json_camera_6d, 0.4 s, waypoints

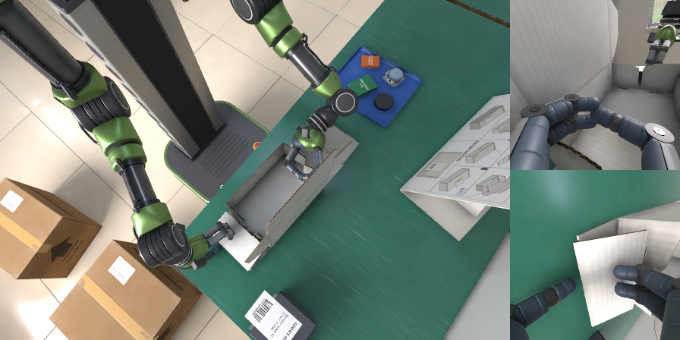R -81 195 813, 65 -6 76, 46 -76 -45, 42, tips 0 -30 129, 12 29 130, -12 30 131. L 126 28 789, -19 97 -13, -91 -13 39, 0, tips 0 4 129, 12 -4 130, -12 -4 131. Base. Camera 846, -11 -32 -94
{"right": {"position": [-0.081, 0.195, 0.813], "rotation": [-0.604, -0.644, 0.469, 0.463, -0.763, -0.451], "gripper": 0.042, "thumb": [0.000, -0.030, 0.129], "index": [0.012, 0.029, 0.130], "middle": [-0.012, 0.030, 0.131]}, "left": {"position": [0.126, 0.028, 0.789], "rotation": [-0.365, -0.189, -0.912, -0.911, -0.127, 0.392], "gripper": 0.000, "thumb": [0.000, 0.004, 0.129], "index": [0.012, -0.004, 0.130], "middle": [-0.012, -0.004, 0.131]}, "base": [0.000, 0.000, 0.000]}

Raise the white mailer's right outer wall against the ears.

{"right": {"position": [-0.071, 0.178, 0.797], "rotation": [-0.595, -0.664, 0.453, 0.395, -0.733, -0.554], "gripper": 0.042, "thumb": [0.000, -0.029, 0.129], "index": [0.012, 0.030, 0.131], "middle": [-0.012, 0.029, 0.131]}, "left": {"position": [0.125, 0.029, 0.796], "rotation": [-0.347, -0.198, -0.917, -0.917, -0.132, 0.376], "gripper": 0.000, "thumb": [0.000, 0.001, 0.127], "index": [0.012, 0.000, 0.128], "middle": [-0.012, -0.001, 0.129]}, "base": [-0.001, 0.000, 0.000]}
